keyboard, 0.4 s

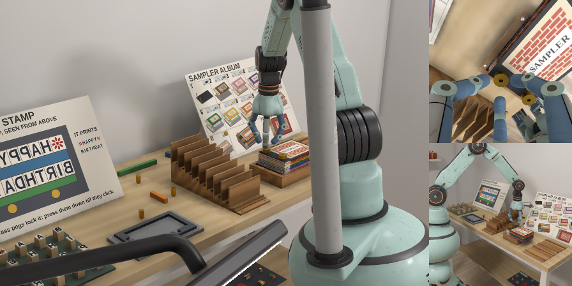R 157 708 1758, 0 100 0, 80 0 -61, 33, tips 0 -25 146, 21 12 146, -21 11 147. Base. Camera 821, 0 38 93, 100 -1 0

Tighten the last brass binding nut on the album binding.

> d2 w1 q4 z3
